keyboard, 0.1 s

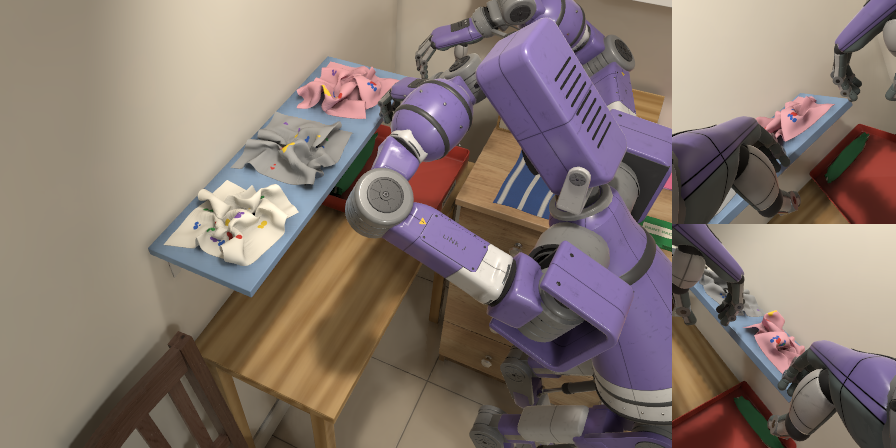R 190 796 1176, -23 97 2, -97 -23 10, 34, tips 15 24 124, 21 72 125, 4 73 125, -13 73 122. L 110 797 1020, -16 98 15, 72 22 -65, 34, tips 15 -23 124, 21 -72 125, 4 -73 125, -12 -73 122. Base. Camera 1168, -3 73 68, 100 4 0

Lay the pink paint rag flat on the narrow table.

R> a12 r3 w3 l1 z2 L> a10 r4 w5 k1 l1 z2
